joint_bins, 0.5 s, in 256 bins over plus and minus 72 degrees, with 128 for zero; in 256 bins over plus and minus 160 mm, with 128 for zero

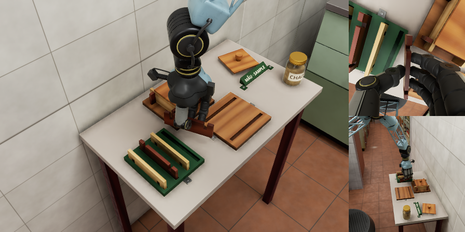R joints 35 52 33 110 125 -35 -61, 671 -118 87, 1 -5 -100, 11 -99 5, 3, tips 0 -13 175, 30 13 177, 0 13 177, -30 13 177. Torso joints 541. Camera 380 439 766, 35 -59 -73, -87 -49 -3

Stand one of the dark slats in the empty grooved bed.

147 131 140 129 117 124 68 0 128 128 128 128 128 128 128 128 128 128 128 128 128
